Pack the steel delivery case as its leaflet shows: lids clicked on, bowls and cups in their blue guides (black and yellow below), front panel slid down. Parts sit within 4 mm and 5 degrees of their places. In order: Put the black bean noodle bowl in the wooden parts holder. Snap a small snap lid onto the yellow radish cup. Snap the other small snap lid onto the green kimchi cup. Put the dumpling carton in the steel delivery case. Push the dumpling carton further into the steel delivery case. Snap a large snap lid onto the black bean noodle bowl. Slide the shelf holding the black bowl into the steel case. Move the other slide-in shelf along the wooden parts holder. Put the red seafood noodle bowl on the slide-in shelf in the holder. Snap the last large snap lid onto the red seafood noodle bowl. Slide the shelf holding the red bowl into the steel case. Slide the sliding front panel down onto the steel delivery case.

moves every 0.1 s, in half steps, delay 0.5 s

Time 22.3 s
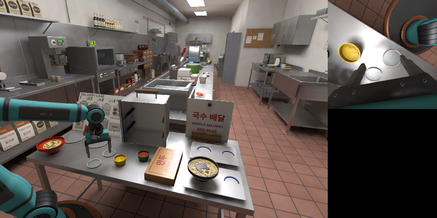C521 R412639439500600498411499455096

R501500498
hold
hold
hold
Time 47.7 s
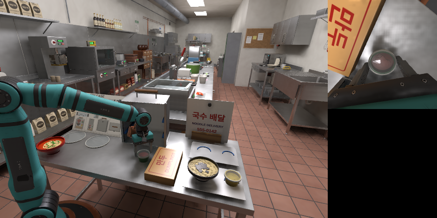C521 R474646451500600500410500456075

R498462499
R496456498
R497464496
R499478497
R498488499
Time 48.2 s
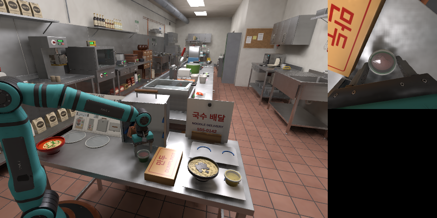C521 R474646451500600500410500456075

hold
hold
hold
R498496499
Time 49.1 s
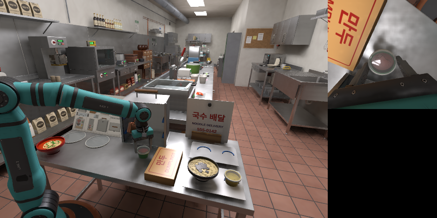C521 R474639451500600500410500456075

R496496527 B488498500
R496496531 B487498501
R496496536 B485498501
R496498536 B484498500
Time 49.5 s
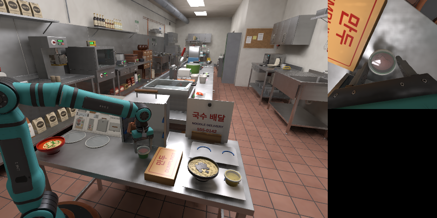C521 R474639451500600500410500456075

R496498536 B485498500
R495498538 B485498500
R495498538 B485498500
R495496533503500499500 B486498500
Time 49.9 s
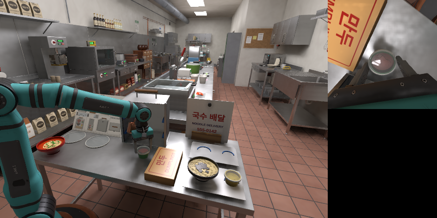C521 R474639451500600500410500456075

R495496533 B488498500
R495496529 B489498501
R496498522 B491498501
R496498518 B493499500
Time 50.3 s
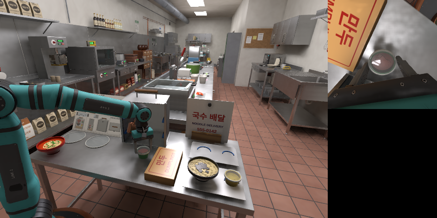C521 R474639450500600500410500456075

R497498514 B495499500
hold
hold
hold
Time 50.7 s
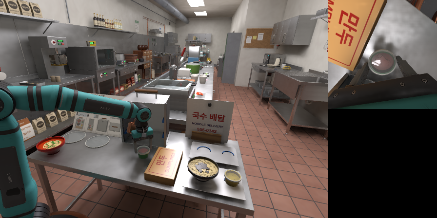C521 R474639451500600501410500456075

hold
R503488499
R507478499
R521460499
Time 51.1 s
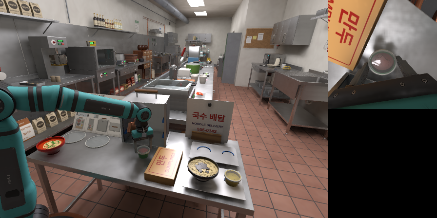C521 R474639452500600501410500456075

R538446496
R564438491
R589436486
R611446483
R624456483
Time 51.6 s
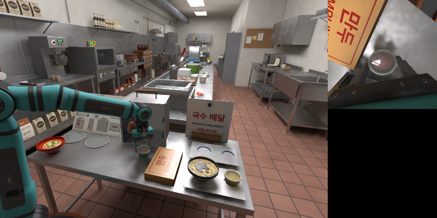C521 R475638452500600501410500456075

R631468487498500499500
R632474489
R635482493
R634486494
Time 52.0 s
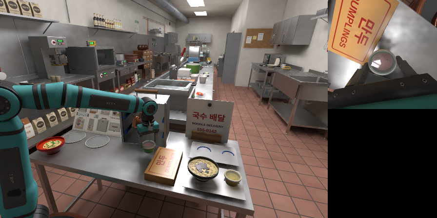C521 R484629451500600501410500456075

R635492497
R636496500
R635498502
R637502502
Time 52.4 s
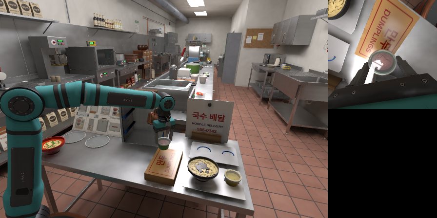C521 R506623449500600500410500456075

R635504506
R635506506
R634508508
R633512509
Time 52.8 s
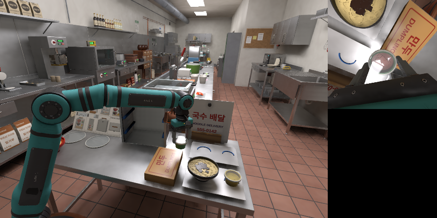C521 R533621449500600500410500456075

R632516511
R632518513
R623520513
R614520513
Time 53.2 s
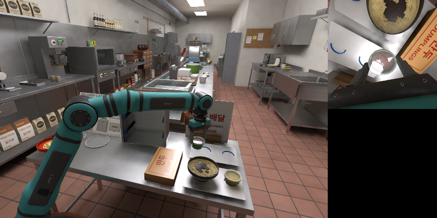C521 R556623450499600500410500456075

R597522512
R582524511
R556524507
R531522504
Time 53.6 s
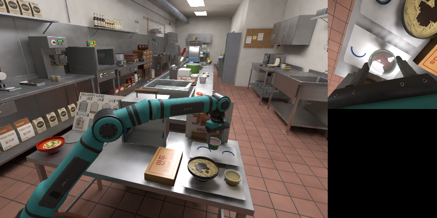C521 R579625452500600500410500456075

R511514501
hold
hold
hold
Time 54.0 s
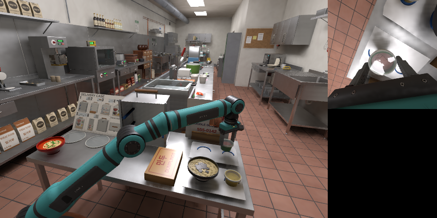C521 R595629454500600500410500456075

R496498498
hold
R496498498
R495504496
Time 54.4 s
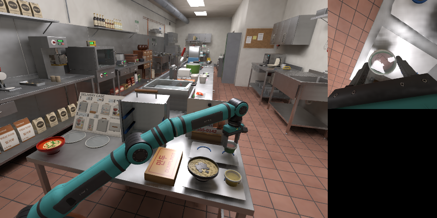C521 R599632455500600500410500456075

R495512496
R494522495500502500500
R494526495
R496526498
R498522504
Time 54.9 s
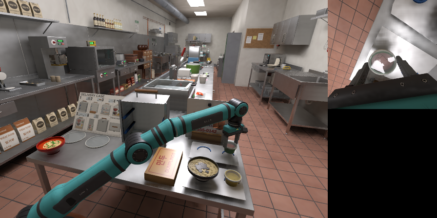C521 R599633455500600500410500456075

R499514506
R499508506
hold
hold
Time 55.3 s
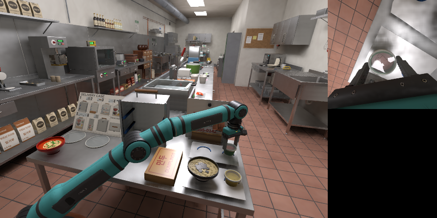C521 R599637454500600500410500457075

hold
R498498499500500500513
hold
hold
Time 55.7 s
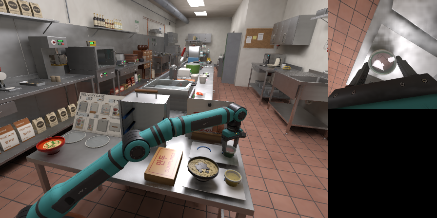C521 R599640455500600500410500457075

hold
R496496498
hold
hold
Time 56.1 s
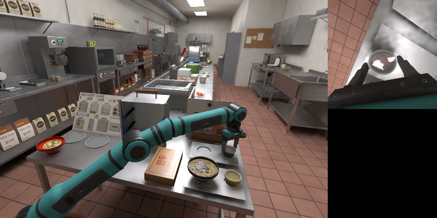C521 R599640456500600500410500457089

hold
R496484498
R493472497500498500500
R480460491500494500500
R465454485500490500518
R440456477500484500500
R417460469500480500500
R394464461501474498500
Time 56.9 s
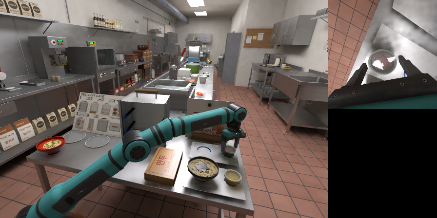C521 R599640456500600500410500457088

R378466455501468498500
R369468452502466501500
R368470451502464501500
R369476450500462500500
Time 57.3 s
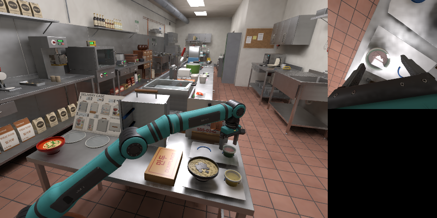C521 R594634454500600500412500452107

R368480447500460500500
R367486444500458500500
R369496440499458501500
R374510436498458501500
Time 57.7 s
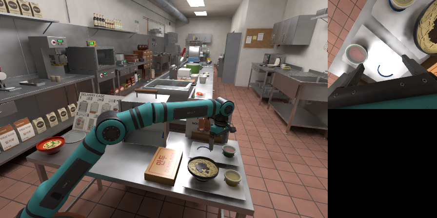C521 R575629447500600500422500438106

R381524436499458503500
R395542442501460502500
R414554450501464502500
R444552466500474500500
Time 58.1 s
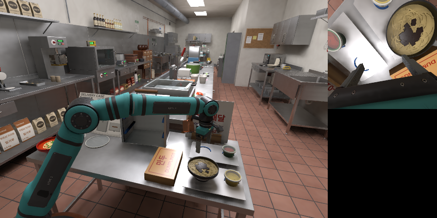C521 R553626438501600500439501421106

R471542481500484500500
R489526493
hold
hold
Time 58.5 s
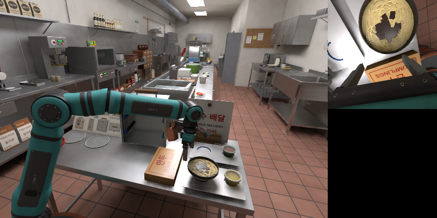C521 R533629428500600500460500408106

hold
R498508499
R498524501498500501500
R498540501
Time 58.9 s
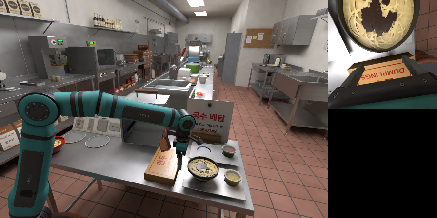C521 R526638424500600501472501404106

R496548501500502500500
R487538498500506500500
R475520493500510500500
R463504488500516500500
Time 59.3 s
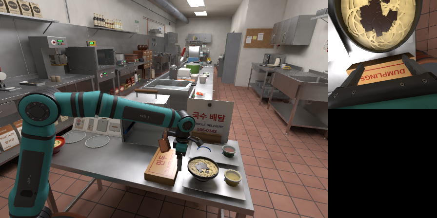C521 R526639424500600500472500404106

R452500482500522500500
R442498480500530500500
R432496479500534500500
R426496480500538500500
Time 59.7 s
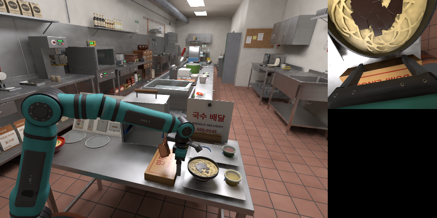C521 R525647424500600500470500405106

R425496484500538500500
R424498489500538500500
R422498492500538500500
R420496497500538500500
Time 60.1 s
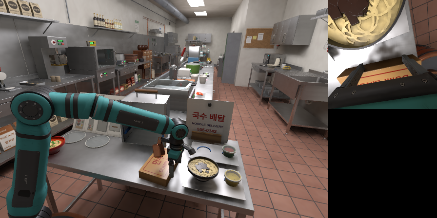C521 R517647421500600499457499410106

R422496500501538502500
R423496506501538501500
R428498509501538501500
R436498511500532500500
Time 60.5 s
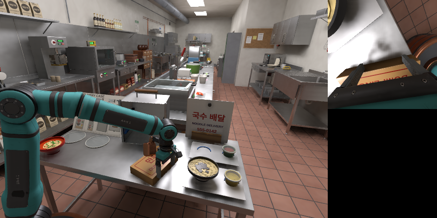C521 R505647419500600499438500421106

R447498510500526500500
R460498509500520500500
R472496506500514500500
R485498503
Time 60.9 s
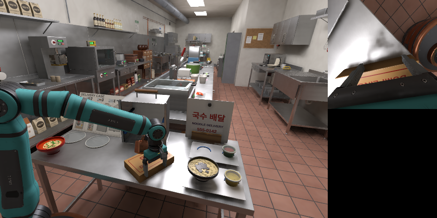C521 R492647420500600500422500437106

hold
hold
hold
R499486497
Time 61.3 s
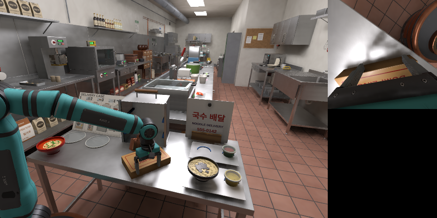C521 R483647422500600500413500450106

R500474496500504500500
R503460495500510500500
R506454497500518500500
R511456505501528498500
R515462514501536498500
